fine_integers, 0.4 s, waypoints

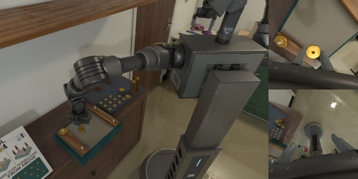R 381 -70 581, 0 0 -100, 0 -100 0, 110. L 1 682 149, 0 0 -100, -31 -95 0, 43. Base. Camera -652 525 970, 76 -14 -64, -14 -99 6
38072,-6954,58090,31415,-10,-21,11000,134,68228,14922,-31035,4850,-28,4274,0,0,0

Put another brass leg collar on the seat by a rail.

38054,-6961,58105,31418,-10,-17,11000,-8315,68151,14631,-31379,833,68,3331,6,1,-4
